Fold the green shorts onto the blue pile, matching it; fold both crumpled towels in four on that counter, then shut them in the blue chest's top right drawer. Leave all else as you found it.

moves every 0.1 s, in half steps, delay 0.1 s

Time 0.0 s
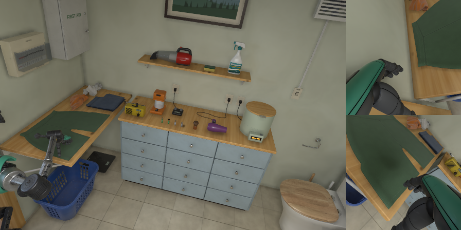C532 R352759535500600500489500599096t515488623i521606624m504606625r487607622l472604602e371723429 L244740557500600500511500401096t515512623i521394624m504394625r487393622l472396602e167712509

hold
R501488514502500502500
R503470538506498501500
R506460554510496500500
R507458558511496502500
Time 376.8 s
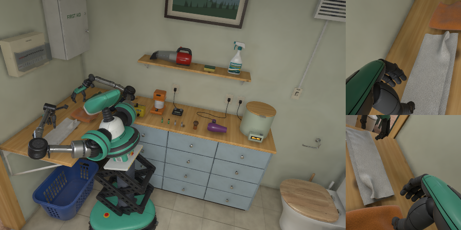C532 R336745672494600496416493446049t515515624i521579625m504579625r487579621l473581610e432733705 L311757602501600497554497416048t515484624i521422625m504422625r487422622l473420610e337726500

R525482521498490502500 L506500560500528498500
R525484519497490503500 L505502558498524498500
R525484519497492503500 L507502558498522500500t500499500l500501500
R527484518498492502500 L509504557498522500500e491494558
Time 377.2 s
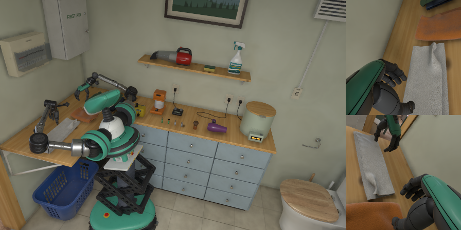C532 R341741676492599494420490441050t515515624i521579625m504579625r487580621l473581610e436735705 L312757613502600495538495408046t515484624i521423625m504423625r488422622l473420610e333727513

R526484517498492500500 L507508558496522501500
R526486517498492500500 L507510558496522501500
R524488517498492502500 L507512558498524498500
R524488515498492502500 L509514555498524498500
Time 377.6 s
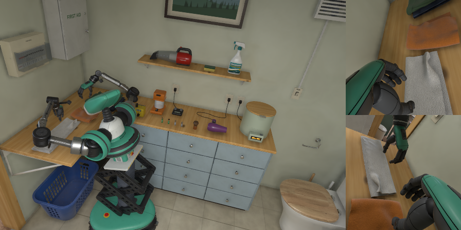C532 R346738680491599492424488436050t515515624i521579625m504580625r487580621l473581610e440736705 L314759626501600492522492403046t515483624i521423625m504423625r488422622l473421610e332727527

R526488515498492502500 L508518554498522500500
R526488515497492503500 L508518554498522500500
R526488515496494501500 L509518555496522501500
R525490513498492500500 L509522555496522501500i500501500m500501500
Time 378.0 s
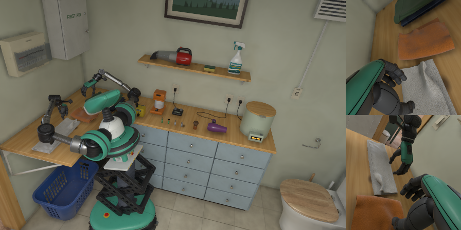C532 R352736683489599490428485432050t515515624i521579625m504580625r487580621l473581610e443737705 L315763638500599489504489401045t515483624i521423625m504423625r488422622l473421610e333730541

R525490511498492502500 L508524554498522500500e516504562
R525492511498492502500 L510524553498522500500e521506563
R525494509498492502500 L511520549498520500500e523506564
R515496505 L507514529498512500500e517502539
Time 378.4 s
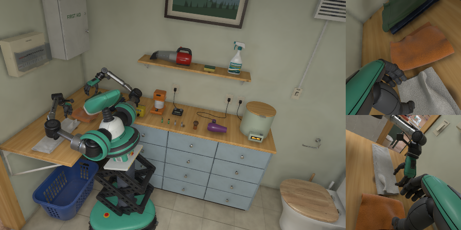C532 R357734685488599488433483428050t515515624i521579625m504580625r487580621l473581610e446738705 L317769650498599487487487402045t515483624i521424625m504424625r488422622l473421610e337732556

hold
R500498498
hold
hold
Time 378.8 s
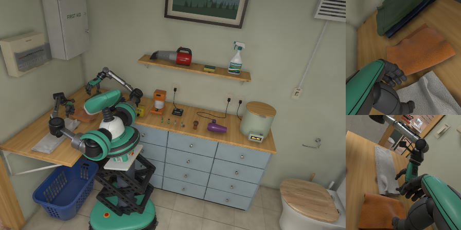C532 R358733686488598488433482427050t515515624i521579625m504580625r487580621l473581610e446737705 L317770652498599486484486402045t515483624i521424625m504424625r488422622l473421610e338732557

hold
L502496502
hold
L500498500
